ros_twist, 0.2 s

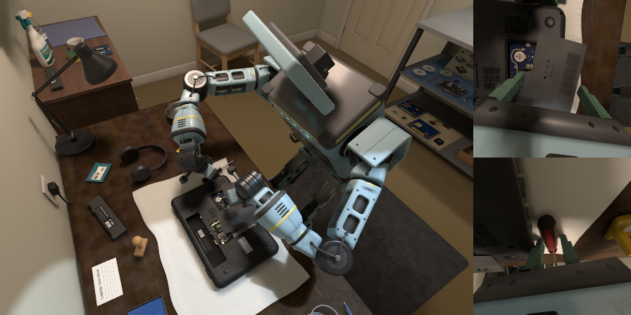R 453 -142 20, -48 -14 -86, 29 -96 0, 32. L 441 42 50, -7 -34 -94, -98 17 1, 106. Base. Camera 756 495 923, -36 -55 -75, -85 53 2

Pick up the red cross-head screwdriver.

right_twist: {linear: {x: 0.000, y: -0.001, z: -0.002}, angular: {x: -0.02, y: 0.01, z: 0.00}}
right_gripper: {position: 0.002}
left_twist: {linear: {x: 0.000, y: 0.000, z: 0.000}, angular: {x: 0.00, y: 0.00, z: 0.00}}
left_gripper: {position: 0.092}
cmd_vel: {linear: {x: 0.000, y: 0.000}, angular: {z: 0.00}}
